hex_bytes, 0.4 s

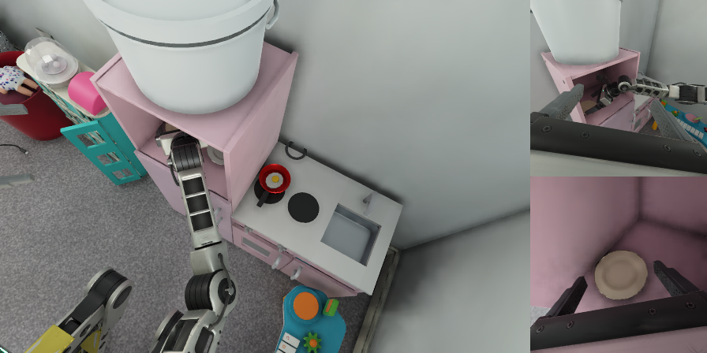R -174 703 453, -24 59 77, 95 0 30, 110. L -368 445 241, 93 23 30, 25 22 -94, 110. Camera 1331, 8 91 40, 100 -8 0

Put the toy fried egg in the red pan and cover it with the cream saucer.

7ED80693F80080080000D800800800800800800000
